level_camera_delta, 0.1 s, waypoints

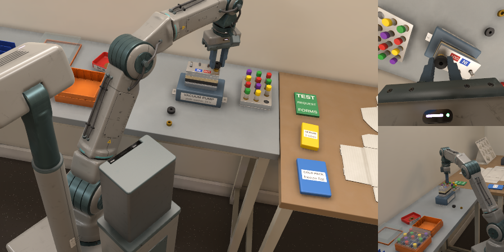R 163 781 1083, 0 100 0, -92 -1 -40, 25. Base. Camera 931, 6 70 71, 100 -9 0

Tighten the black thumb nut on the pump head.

R501500499499559499494 B500500499
